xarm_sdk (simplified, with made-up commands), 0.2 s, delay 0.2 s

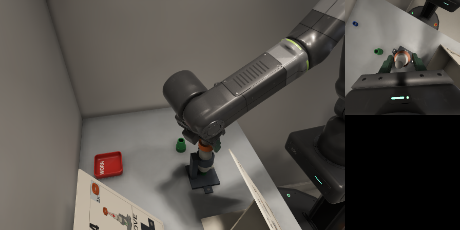R 538 -25 151, -36 -22 -91, -52 86 0, 54. Camera 752 417 652, -20 -74 -65, -97 26 0
arm.set_servo_cartesian([538.3, -25.4, 150.9, -180.0, -24.8, -149.0])
arm.set_gripper_position(418)

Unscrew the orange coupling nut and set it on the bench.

arm.set_servo_cartesian([537.9, -26.2, 150.4, -179.9, -25.0, -200.6])
